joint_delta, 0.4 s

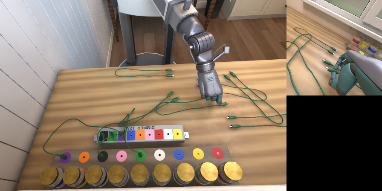R joints -32 77 41 1 -37 22, 573 358 19, -6 24 -97, 97 24 0, 0, tips 17 36 105, 20 56 103, 7 32 70, -8 29 65, -17 31 57. Torso joints 609. Base. Camera 964 145 582, -55 -11 -83, -13 99 -5

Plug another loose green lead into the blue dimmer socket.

R556541505409451392501t502516489i502486490m500500501r499500499l500500501 B500500500
